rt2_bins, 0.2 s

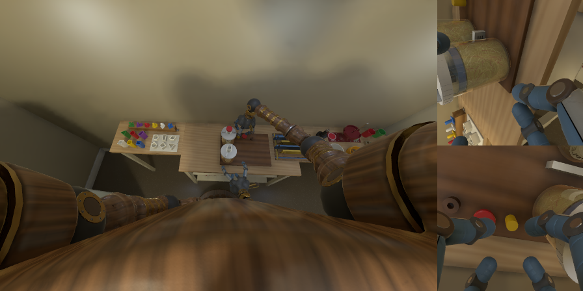R 635 -235 135, -6 11 -99, 63 78 5, 55, tips 0 -38 178, 37 0 179, 0 37 179, -38 0 179. L 309 -136 107, 76 11 -64, -34 -77 -54, 97, tips 0 17 179, 100 0 179, 0 -100 179, -17 0 179. Camera 94 -8 1131, 40 -3 -92, -8 -100 0

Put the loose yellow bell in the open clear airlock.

0 133 133 102 131 125 155 183 128 128 128 128 128 128 128 128 128 128 128 128 128 128 128 128 128 128 128 128 128 128 128 128 128 128 128 128 128 128 128
